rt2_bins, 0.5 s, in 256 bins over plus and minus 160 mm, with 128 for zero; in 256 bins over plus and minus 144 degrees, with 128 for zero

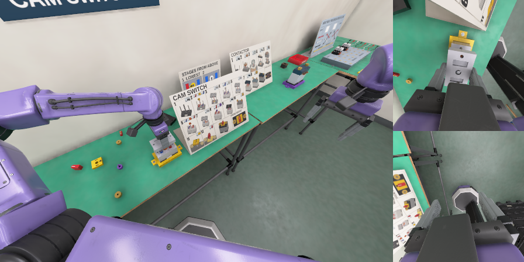R 480 -360 258, 0 0 -100, -64 -76 0, 94. L 423 211 127, 0 0 -100, -71 -71 0, 56. Base. Camera 126 13 586, 63 10 -77, 16 -99 0

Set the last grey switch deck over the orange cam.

0 128 128 128 128 128 128 0 128 128 120 128 128 128 131 128 128 128
